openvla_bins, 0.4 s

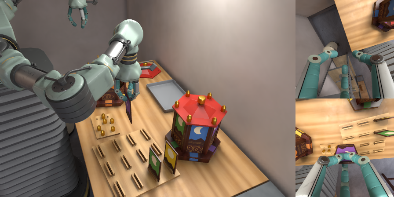R -71 -5 835, -4 80 60, -23 58 -79, 0, tips 0 -7 145, 6 1 145, -8 5 147. L -367 -407 1243, -4 80 60, 55 52 -65, 43, tips 0 30 147, 25 -15 147, -25 -15 147. Base. Camera 713, 4 -80 -60

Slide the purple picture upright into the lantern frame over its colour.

88 51 159 126 159 153 35 128 128 128 128 128 128 128 128 128 128 128 128 128 128 128 78 128 128 128 128 128 128 128 128 128 128 128 128
